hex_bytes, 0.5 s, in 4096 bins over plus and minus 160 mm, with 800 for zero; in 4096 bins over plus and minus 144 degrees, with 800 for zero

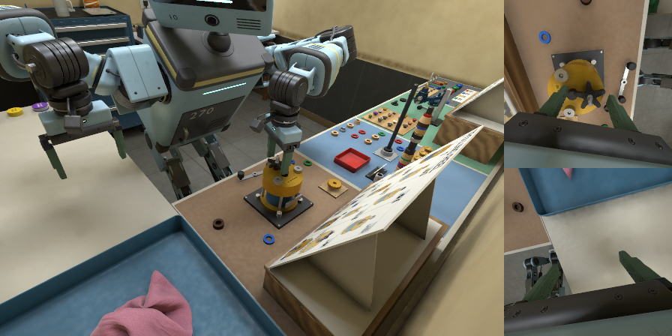R -319 367 475, 0 100 0, -75 0 -66, 110. L 98 436 608, 0 100 0, -39 0 92, 72. Base. Camera 577, 4 61 79, 100 -6 0

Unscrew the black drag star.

80080080080080080000082A8217FE7FE800B20591800800800
